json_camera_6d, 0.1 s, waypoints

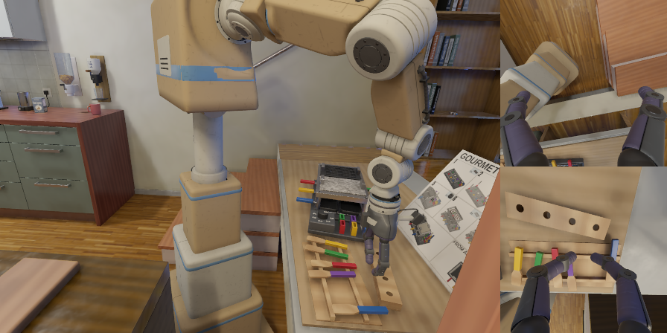R 285 227 618, 1 94 34, -7 34 -94, 21, tips 0 -19 146, 0 19 147. L -234 -149 1327, -2 93 36, 27 -34 90, 126, tips 0 90 136, 0 -90 137. Base. Camera 515, 3 -94 -35
{"right": {"position": [0.285, 0.227, 0.618], "rotation": [0.998, 0.014, -0.067, -0.068, 0.342, -0.937], "gripper": 0.021, "thumb": [0.000, -0.019, 0.146], "index": [0.000, 0.019, 0.147]}, "left": {"position": [-0.234, -0.149, 1.327], "rotation": [-0.963, -0.116, 0.243, 0.268, -0.339, 0.902], "gripper": 0.126, "thumb": [0.000, 0.090, 0.136], "index": [0.000, -0.090, 0.137]}, "base": [0.000, 0.000, 0.000]}

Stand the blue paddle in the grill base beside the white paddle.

{"right": {"position": [0.272, 0.261, 0.570], "rotation": [0.963, 0.259, 0.078, -0.018, 0.348, -0.937], "gripper": 0.021, "thumb": [0.000, -0.019, 0.146], "index": [0.000, 0.018, 0.147]}, "left": {"position": [-0.234, -0.149, 1.327], "rotation": [-0.963, -0.116, 0.243, 0.268, -0.338, 0.902], "gripper": 0.125, "thumb": [0.000, 0.091, 0.135], "index": [0.000, -0.089, 0.136]}, "base": [0.000, 0.000, 0.001]}
